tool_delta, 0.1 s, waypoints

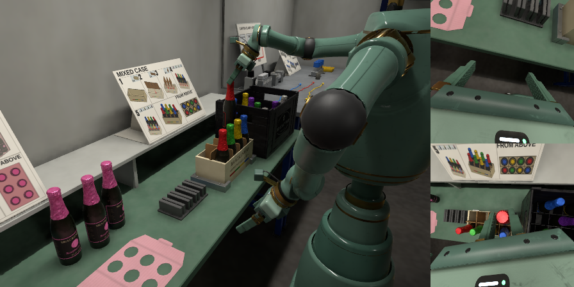R 66 248 1180, -53 84 13, 24 0 97, 28. L 104 526 661, -56 77 32, 49 -1 87, 110. Base. Camera 610, 0 41 91, 100 -1 0

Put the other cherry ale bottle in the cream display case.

R479487516500500500494 L500500500500501500500 B500500499
